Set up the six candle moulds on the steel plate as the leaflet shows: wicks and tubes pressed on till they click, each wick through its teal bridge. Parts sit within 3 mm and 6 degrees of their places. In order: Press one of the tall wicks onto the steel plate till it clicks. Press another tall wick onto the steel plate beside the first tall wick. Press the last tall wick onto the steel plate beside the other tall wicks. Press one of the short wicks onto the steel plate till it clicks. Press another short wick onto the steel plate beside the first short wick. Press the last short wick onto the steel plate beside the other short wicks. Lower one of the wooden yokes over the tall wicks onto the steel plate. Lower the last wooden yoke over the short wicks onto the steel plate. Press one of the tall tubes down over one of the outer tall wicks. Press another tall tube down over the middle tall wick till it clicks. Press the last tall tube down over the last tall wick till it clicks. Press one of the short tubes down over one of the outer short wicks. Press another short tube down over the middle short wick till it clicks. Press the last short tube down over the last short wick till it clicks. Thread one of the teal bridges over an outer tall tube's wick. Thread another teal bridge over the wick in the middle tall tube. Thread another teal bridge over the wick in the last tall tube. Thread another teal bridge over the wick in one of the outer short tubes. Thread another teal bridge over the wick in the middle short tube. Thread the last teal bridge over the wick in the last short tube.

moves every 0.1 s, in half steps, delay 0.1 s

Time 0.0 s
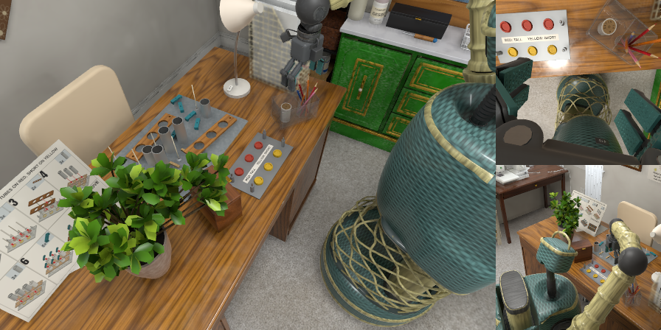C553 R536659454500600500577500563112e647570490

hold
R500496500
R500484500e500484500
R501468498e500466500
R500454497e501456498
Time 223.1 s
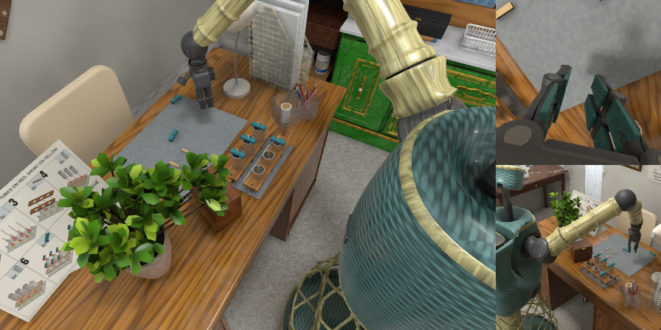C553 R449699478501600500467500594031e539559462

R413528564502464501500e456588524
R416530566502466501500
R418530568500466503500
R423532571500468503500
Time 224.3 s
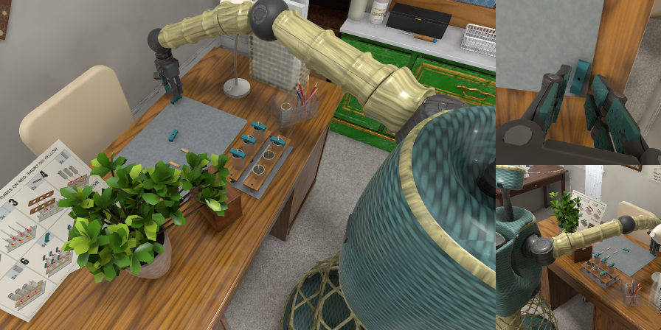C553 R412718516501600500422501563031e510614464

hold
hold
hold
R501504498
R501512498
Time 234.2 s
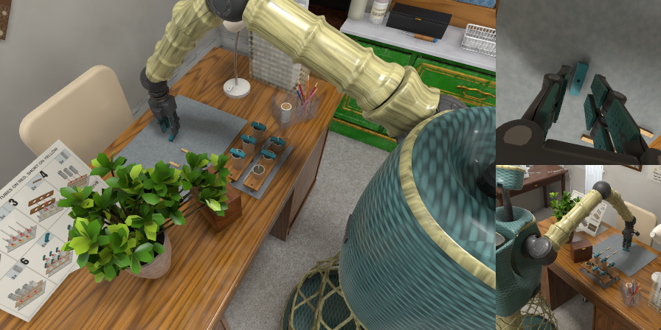C553 R416718462501600500595499469030e488574419

hold
R501506498
R501514498
R501526498
R501534498
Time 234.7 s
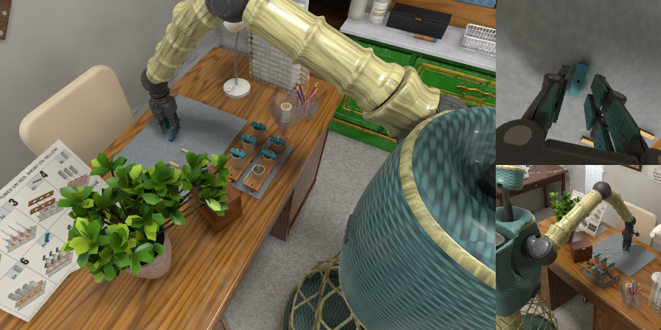C553 R416719462500600500595500469030e488575419

R501532498
R500520500
hold
hold
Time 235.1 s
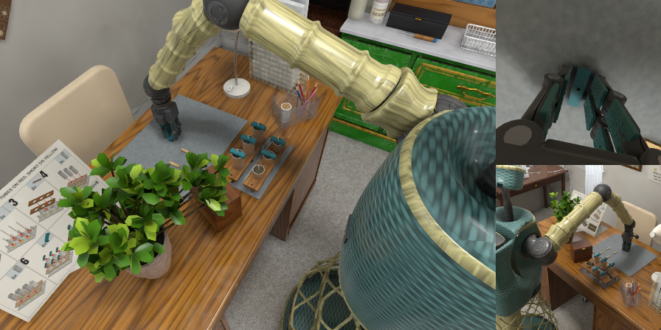C553 R416726462500600500595500469030e486580420

R500498497500500500470
hold
R500500500
hold
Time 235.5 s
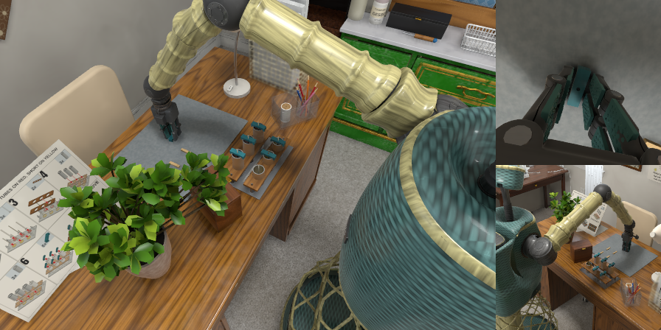C553 R416726461500600500595500469016e486580420

hold
hold
R501484498
R507466495500498500500
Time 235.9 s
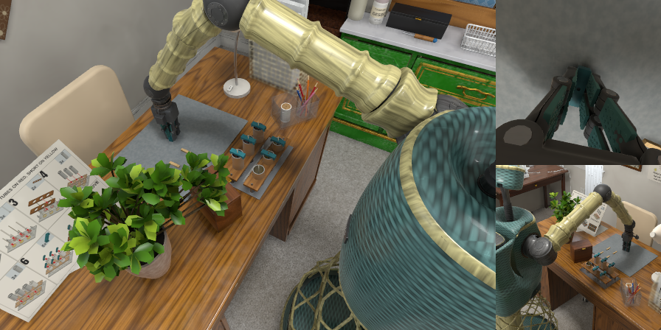C553 R417726461500600500595500469015e486580420

R525444482500492500500
R546430468500482500500
R565430457500474500500
R575440450498470499500
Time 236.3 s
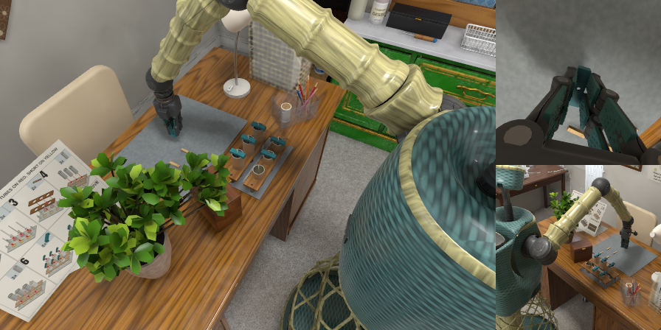C553 R422715458500600501597500476015e491568418

R577450449500466497500e555420495
R577456449500464497500e554428497
R577460449500464497500
R574464449498464499500
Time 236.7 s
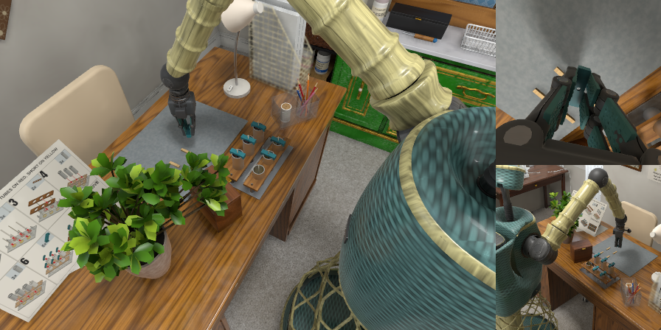C553 R440703446500600501600500504015e503550416

R571468452498462499500
R572470455500464497500
R573472453500464497500
R570472451498464499500
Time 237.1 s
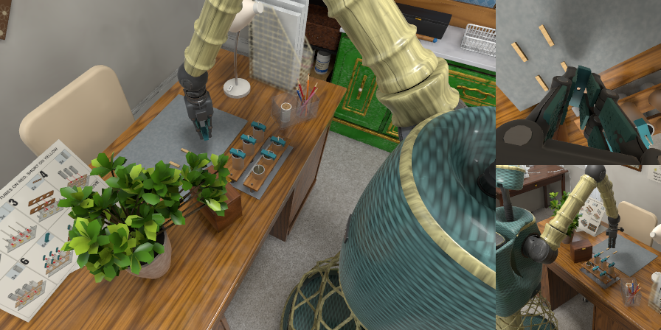C553 R454697437500600501596500528015e514537414

R570474454498462499500
R570476454501462498500
R571478452501464498500
R573480450501464498500e547464492
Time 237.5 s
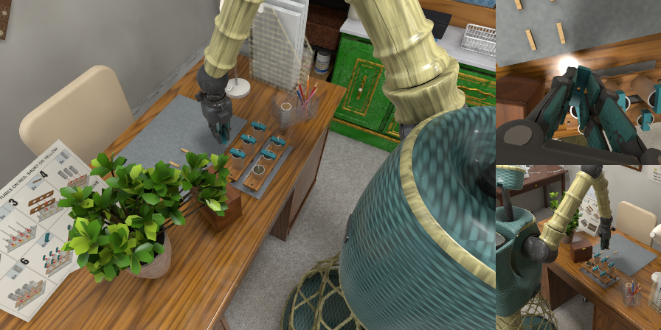C553 R469691427499600501585500553015e524527411

R575484450498464499500e547468496
R578490450498464499500e538470487
R581502447498466499500e523478480
R579516445501466498500e504488475
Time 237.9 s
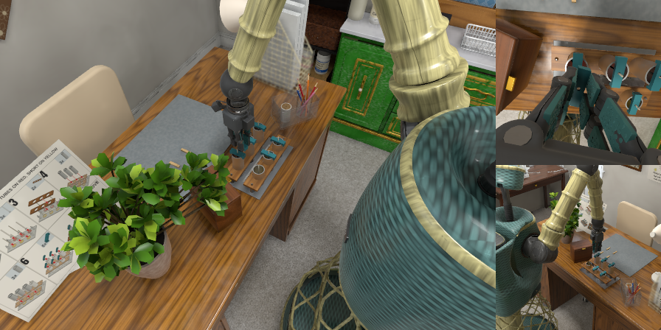C553 R488688415499600501564500576015e533520408

R561540459501476498500e470510476
R538558474498486499500e442530482
R517554488
R505534497500498500500
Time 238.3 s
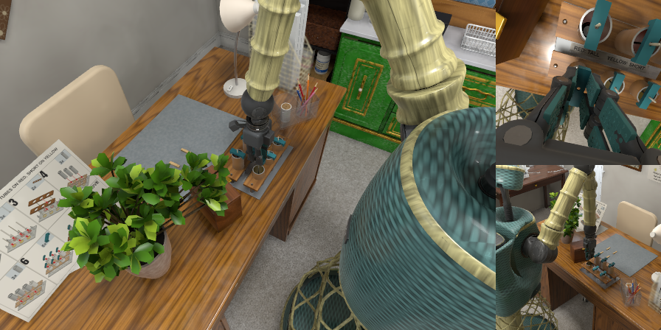C553 R499696407499600502552499585015e528522402

R501514498
R501504498
hold
hold
